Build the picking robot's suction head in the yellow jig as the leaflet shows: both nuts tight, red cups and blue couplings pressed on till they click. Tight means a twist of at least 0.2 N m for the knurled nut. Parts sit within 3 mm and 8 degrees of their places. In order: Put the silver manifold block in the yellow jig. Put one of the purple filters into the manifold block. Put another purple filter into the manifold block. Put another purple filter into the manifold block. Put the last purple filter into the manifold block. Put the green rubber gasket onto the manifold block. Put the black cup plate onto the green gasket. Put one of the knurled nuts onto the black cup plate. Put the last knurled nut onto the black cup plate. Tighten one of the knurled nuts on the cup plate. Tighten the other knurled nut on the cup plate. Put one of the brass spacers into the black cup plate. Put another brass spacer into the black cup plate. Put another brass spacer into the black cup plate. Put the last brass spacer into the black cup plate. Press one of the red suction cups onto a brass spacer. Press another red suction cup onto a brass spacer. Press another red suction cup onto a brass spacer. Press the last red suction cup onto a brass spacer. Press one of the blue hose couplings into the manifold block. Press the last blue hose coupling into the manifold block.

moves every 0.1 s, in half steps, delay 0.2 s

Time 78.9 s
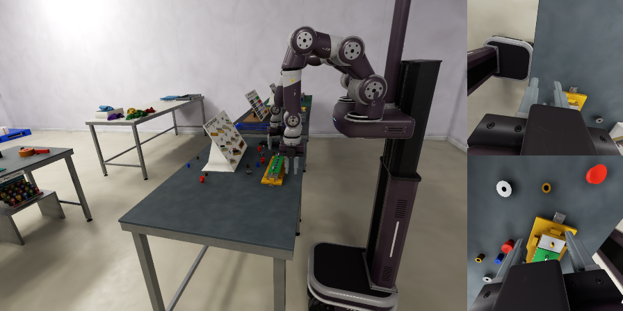C522 R554626591500600499595500530068e584505585 L554616482501600500404501529025e561489482

R516500597502462499500
R518500595502462499500
R516500597502460499500
R516498595502460499500
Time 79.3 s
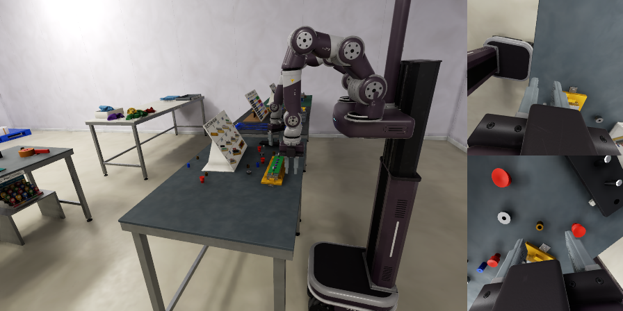C522 R557626612500600498583501556068e587507599 L554616482501600500404501529025e561489482

R516500595502462499500
R515500594502462499500
R513502588502464501500
R511506574502468501500
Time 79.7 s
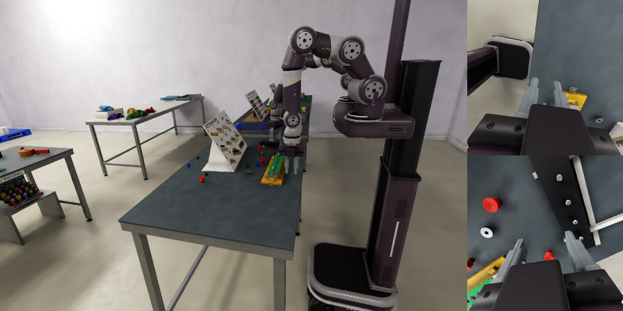C522 R560626632500600498563501577068e591511611 L554616482501600500404501529025e561489482

R509516545502476499500
R504520520502482499500
R501514504
hold
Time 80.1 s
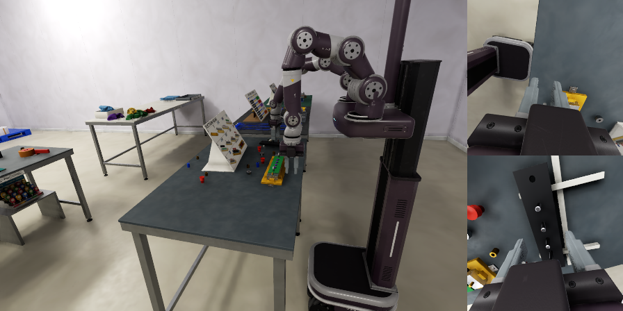C522 R561630642500600498548501588068e593516617 L554616483501600500404501529025e561489482

hold
hold
hold
hold
hold
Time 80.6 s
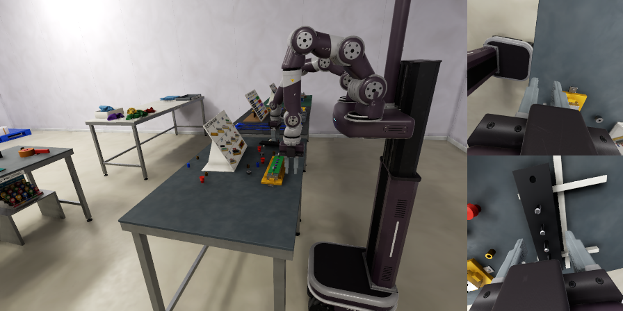C522 R561630642500600499547501588068e593516617 L554616482501600500404501529025e561489482

R501498498
hold
R501498498
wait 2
R500506500
R500516500
R501530498
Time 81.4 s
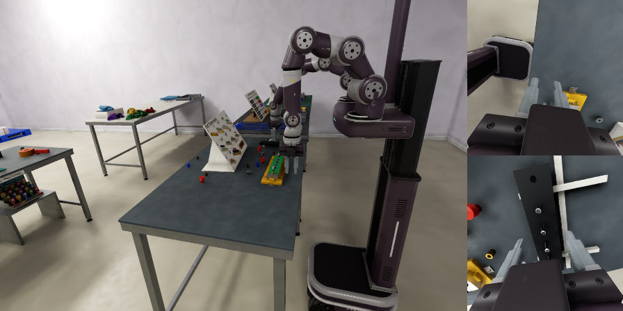C522 R561631642500600499547501588068e593517617 L554616482501600500404501529025e561489482

R501538498502498501500
R502532499
R502520499
R501510498
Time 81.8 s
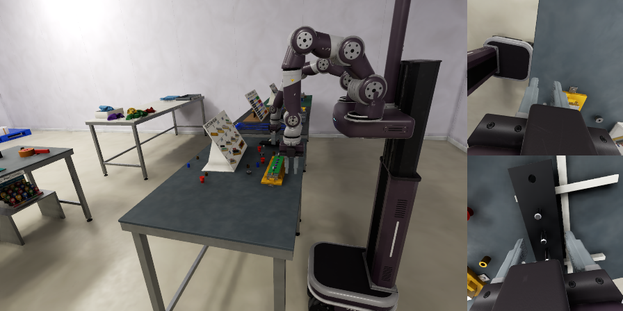C522 R561638642500600500546500589068e592523618 L554616482501600500404501529025e561489482

hold
hold
R502496499500500500460
R502498499500500500460
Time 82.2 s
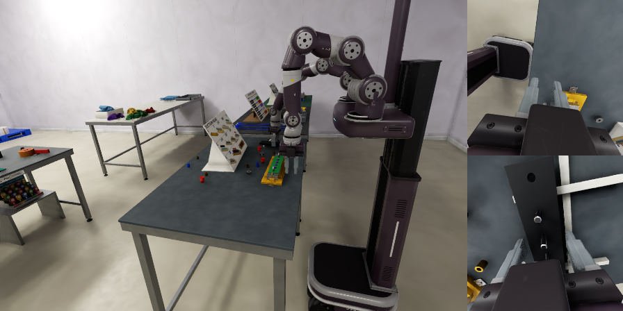C522 R561640642500600500546500589068e592524618 L554616482501600500404501529025e561489482

R502498499500500500460
R502498499500500500490
R502498499500500500490
R502498499500500500490
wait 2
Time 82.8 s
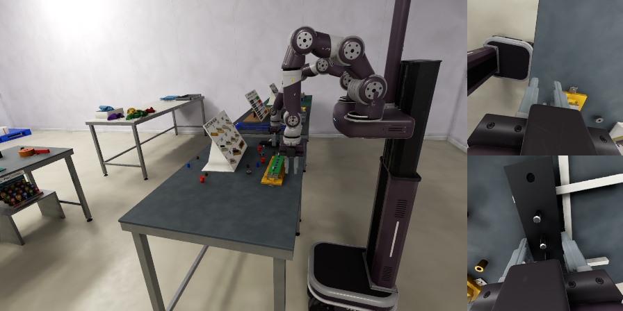C522 R561639642500600500546500589054e592524618 L554616482501600500404501529025e561489482

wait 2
R502486499
R501470498
R501446496500502500500
R500430487500504500500
R497434468500514500500
R494452443500522500500
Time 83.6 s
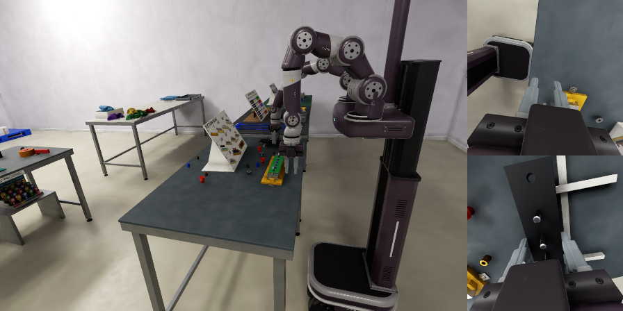C522 R561632642500600500547500588054e593515616 L554616483501600500404501529025e561489482

R489474422500530500500
R488486410499534498500
R486492404498538499500
R488494403498538501500
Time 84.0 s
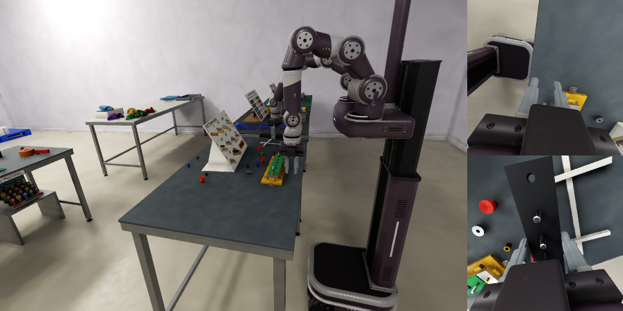C522 R559624629500600501562499578054e591507607 L554616482501600500404501529025e561489482

R488492403498538501500
R489492405498536501500
R488492403498536501500
R488494403500538500500
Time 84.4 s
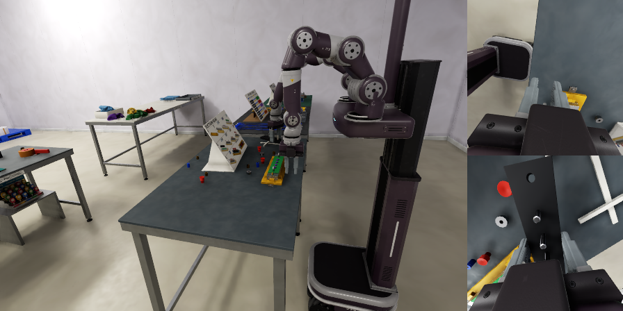C522 R557623609501600500581499558054e587504595 L554616482501600500404501529025e561489482

R488492403500538500500
R489492405498538501500
R489494405498538501500
R486494404498538501500
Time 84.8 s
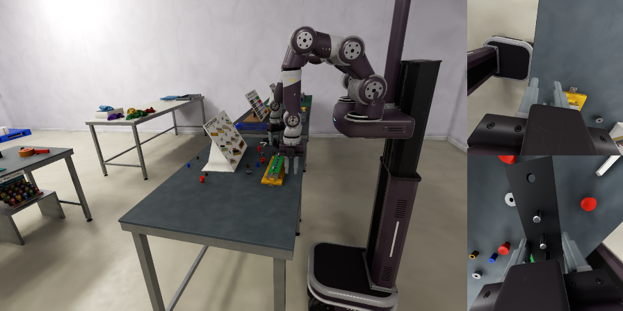C522 R554622590501600501594499534054e585502581 L554616482501600500404501529025e561489482

R486492404498536501500
R488492403498536501500
R488492403498538501500
R489494407498538501500
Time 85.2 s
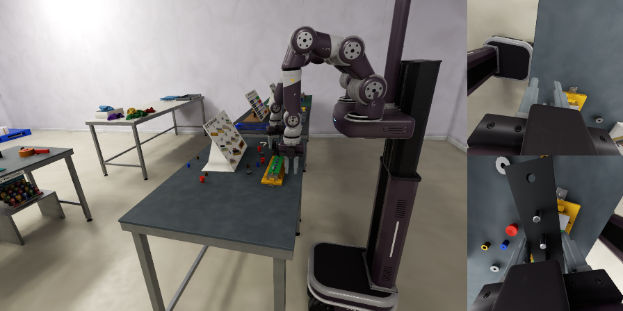C522 R551621570501600501600499507054e584502568 L554616482501600500404501529025e561489482

R491502419498534501500
R493510435498532501500
R497518463498524501500
R500522485499516502500
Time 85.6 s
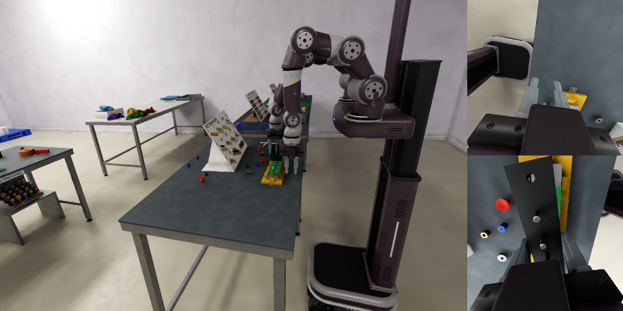C522 R549621552501600501598499481054e583504557 L554616482501600500404501529025e561489482

R501514498
R502502499500502500500
hold
hold
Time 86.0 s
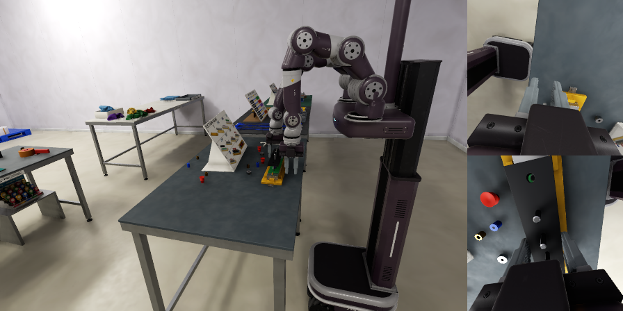C522 R548625548500600500596500471054e582507556 L554616482501600500404501529025e561489482

R502498501
hold
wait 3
R502496501
R503496503
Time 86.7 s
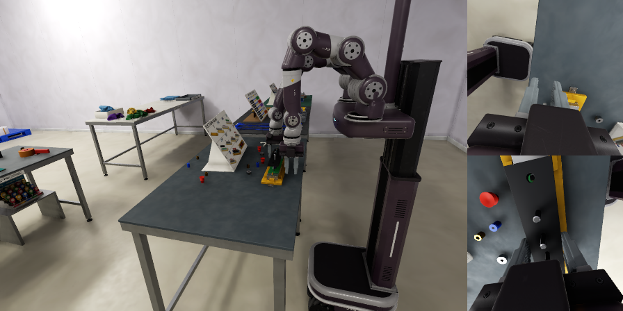C522 R548625548501600500596499471054e582507556 L554616482501600500404501529025e561489482

hold
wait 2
R502500501
R502504501501500502500
R502510501
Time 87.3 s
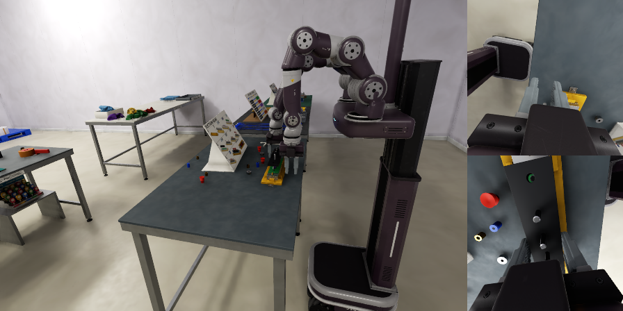C522 R548625549501600500596499471054e582507556 L554616482501600500404501529025e561489482

R502514499
R502510499
R502502501
hold
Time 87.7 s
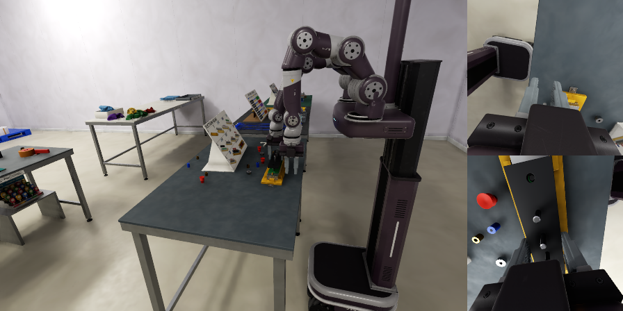C522 R548628548500600500596500471054e581509556 L554616482501600500404501529025e561489482

hold
hold
R502502501
R502510501
R502512501
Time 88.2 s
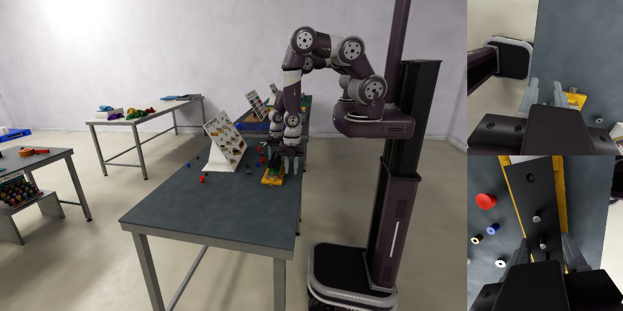C522 R548628549500600500596500471054e581510556 L554616482501600500404501529025e561489482

R502510499
hold
R502500501
hold
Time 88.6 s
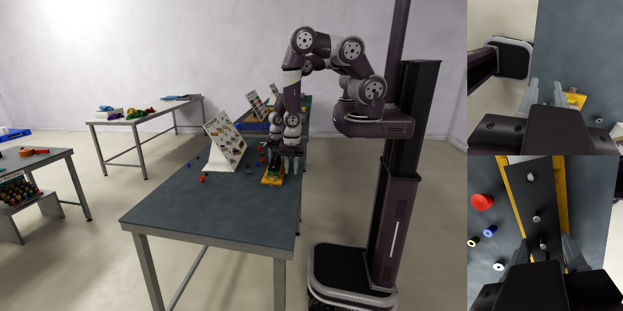C522 R548631548500600501596500471054e581512555 L554616482501600500404501529025e561489482

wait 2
R502500501
R502504501
R502506501
R502506501
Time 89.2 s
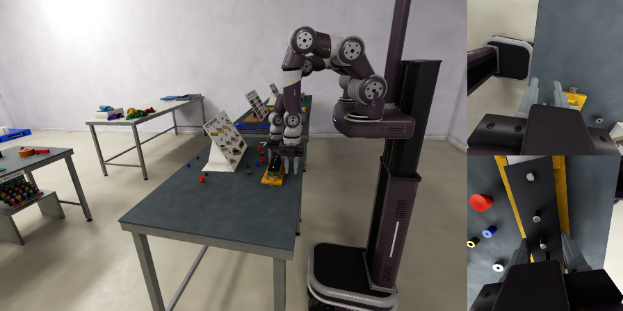C522 R548632549500600500596500471054e580513556 L554616482501600500404501529025e561489482

hold
R502500501500500500510
hold
hold
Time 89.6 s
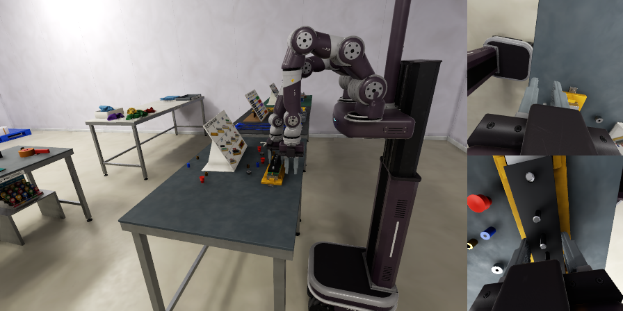C522 R548633549500600500596500471062e580514556 L554616482501600500404501529025e561489482

hold
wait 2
R502486501
R502470501
R502448508500488500500
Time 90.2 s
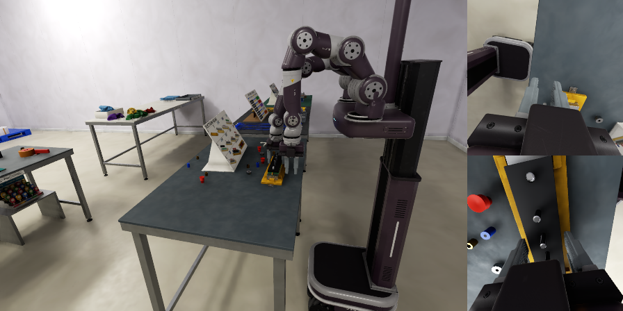C522 R548633549500600500596500471064e580513556 L554616482501600500404501529025e561489482

R498436515500472500481
R494448529500448500500
R494470542500426500500
R491492548500416500500
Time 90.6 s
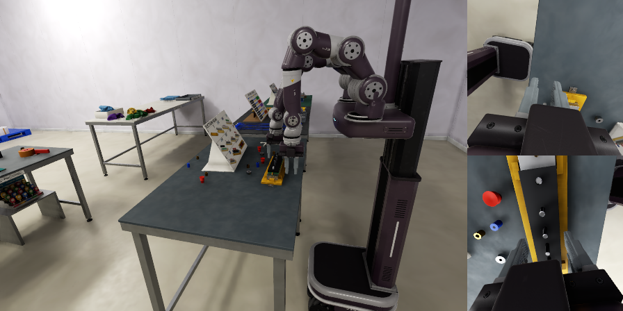C522 R548622551500600500599500485045e583504558 L554616482501600500404501529025e561489482

R490504551500412500500
R490508551502412499500
R490508551502410499500
R491508548500410500500
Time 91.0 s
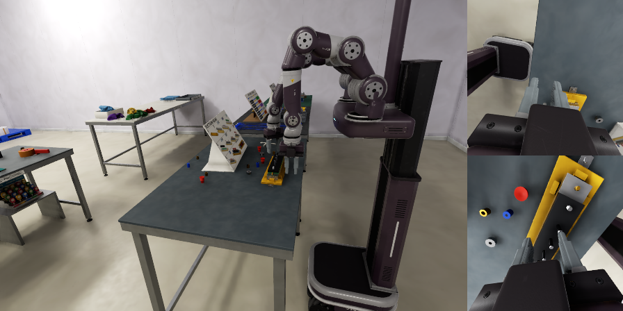C522 R545621561500600500589500545045e582504565 L554616482501600500404501529025e561489482

R491506548500410500500
R490508551502412501500
R490508551502410501500
R491508548500412500500
